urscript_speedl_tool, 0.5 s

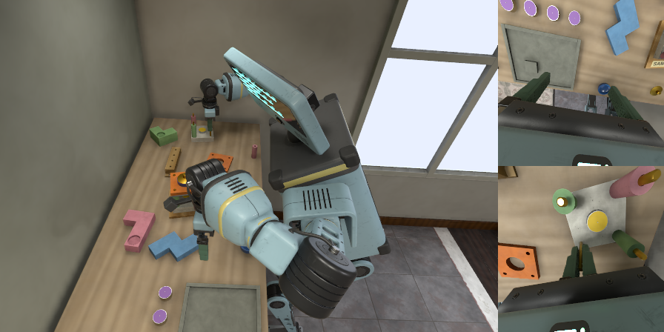R -135 825 1264, 1 100 0, -15 0 99, 7. L -63 660 495, 0 100 0, 5 0 100, 110. Base. Camera 1717, 4 64 77, 100 -7 0

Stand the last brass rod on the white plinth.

speedl(in_tool([0.000, 0.000, 0.002, 0.00, 0.00, 0.00]), a=5) # right
rq_move(255) # right
speedl(in_tool([0.000, 0.000, 0.000, 0.00, 0.00, 0.00]), a=5) # left
rq_move(0) # left
set_base([0.000, 0.000, 0.000])
